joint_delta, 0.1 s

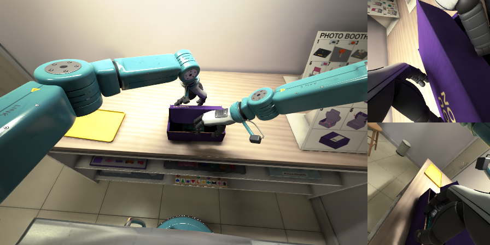R joints 110 28 -139 102 2 9 81, 456 -54 82, 4 15 -99, 13 98 16, 40, tips 15 19 125, 22 74 125, 4 74 125. L joints 87 7 -94 63 69 -60 -10, 593 18 86, 12 41 -90, -42 85 33, 94, tips 13 9 124, 22 -99 125, 4 -100 125. Torso joints 279. Base. Head 5 54. Camera 151 6 564, 58 5 -81, 8 -100 0

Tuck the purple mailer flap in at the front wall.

R521464473474524537537501t500500500i500500500m499503500 L488519505519497521509485t514493502i501499500m500500500 B500500500 E500500
